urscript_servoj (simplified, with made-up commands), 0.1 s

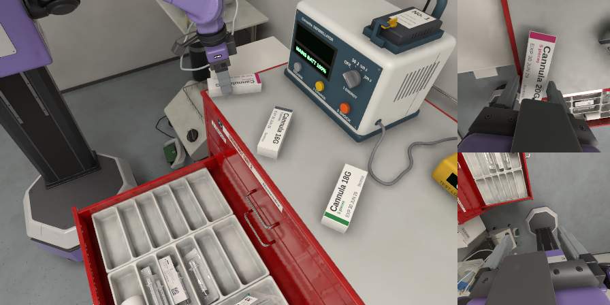R joints 136 1 83 65 87 131 -161, 419 63 1186, 0 0 -100, 0 -100 0, 94. L joints 133 -5 -55 100 61 -59 18, 432 556 923, 5 18 -98, 94 -33 -1, 58. Torso joints 670. Camera 1047 257 1436, -58 29 -76, 46 89 -2
right: servoj([2.3794, 0.0168, 1.4477, 1.1302, 1.5229, 2.2871, -2.8117])
right: rq_move(0)
left: servoj([2.3237, -0.0914, -0.9589, 1.7504, 1.0686, -1.0299, 0.3090])
left: rq_move(98)
set_torso([0.670])

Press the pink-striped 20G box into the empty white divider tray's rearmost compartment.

left: servoj([2.3247, -0.0932, -0.9580, 1.7534, 1.0688, -1.0287, 0.3084])
left: rq_move(106)
